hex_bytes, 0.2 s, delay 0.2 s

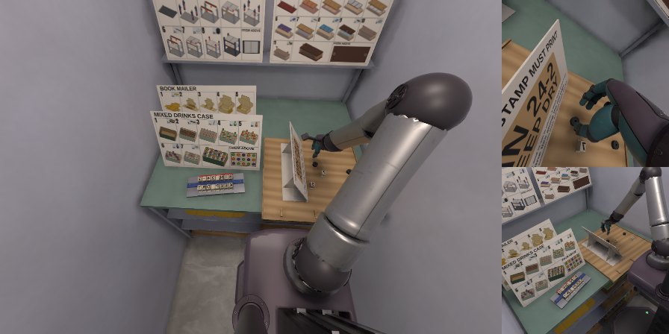R 309 700 535, -3 100 -1, 26 2 97, 33, tips 15 23 125, 24 71 125, 6 71 125, -10 41 66, -22 39 59. Base. Head 3 57. Camera 843, 0 84 54, 100 0 0

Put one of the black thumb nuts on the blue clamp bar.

7A382E9057D87E6828A82800800800800800800800800800800800800800800800800800800800800
